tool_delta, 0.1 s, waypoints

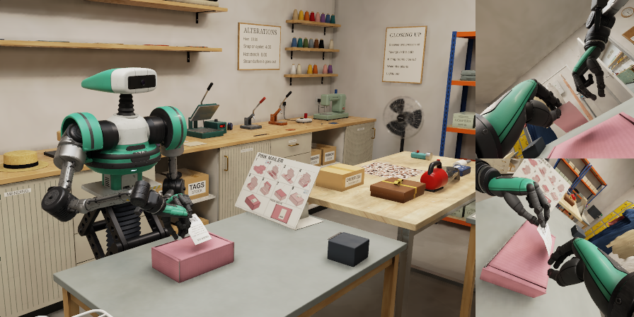R -191 572 1458, 15 98 12, 77 -20 61, 5, tips 15 37 124, 24 57 126, 6 57 125, -10 40 66, -21 39 60. L -174 550 1578, 63 41 -66, -28 91 30, 0, tips 15 -40 124, 24 -51 126, 6 -51 125, -10 -43 56, -22 -42 51. Base. Camera 726, 0 21 98, 100 -1 0

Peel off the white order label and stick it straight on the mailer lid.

R499500499500500500501t500500500i499500500m500500500r500500501l501500500 L499503503500502500500t500491497i498505498m500505497r500500500l500500500 B500500500
